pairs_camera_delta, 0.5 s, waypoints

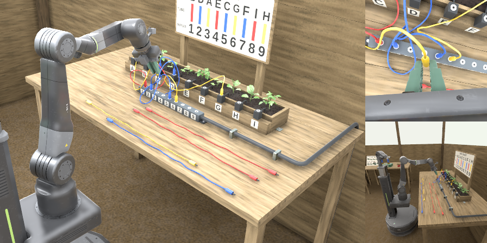R -115 -217 1776, 33 64 70, 88 7 -47, 11. Base. Camera 866, 4 -87 -50

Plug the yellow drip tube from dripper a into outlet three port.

position x=-3 y=+18 z=+56 rotation rx=+20.9 ry=+13.5 rz=+5.5 grip=-11 | base forward=+0 left=+0 turn_left=+0.0
